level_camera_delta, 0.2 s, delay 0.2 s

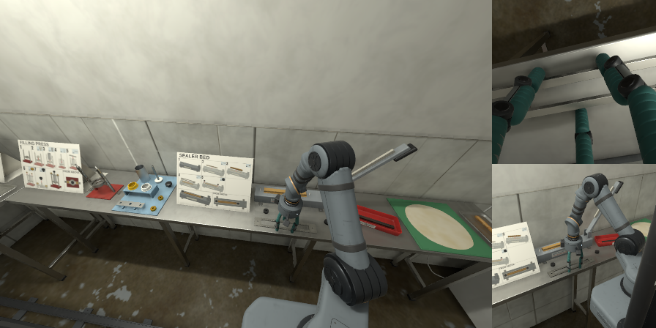R 195 762 450, 0 100 0, -93 0 -37, 69. Camera 776, 0 63 78, 100 0 0

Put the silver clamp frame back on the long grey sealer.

R500498500500500500491
